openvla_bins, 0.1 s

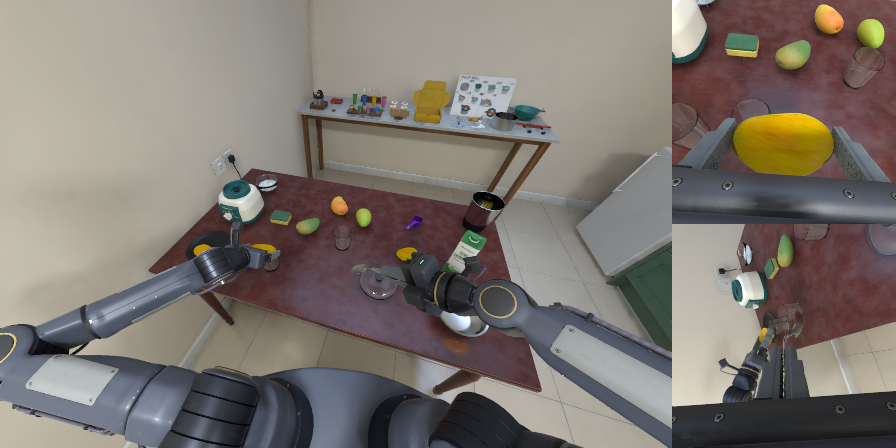R 114 109 502, -58 -5 82, 41 85 34, 2. L -245 87 747, 19 -5 98, 97 18 -18, 95. Base. Head 6 46. Camera 1583, 0 -70 -72

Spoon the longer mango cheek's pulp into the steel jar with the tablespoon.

128 128 128 128 128 128 1 128 128 128 128 128 128 217 128 126 128 128 128
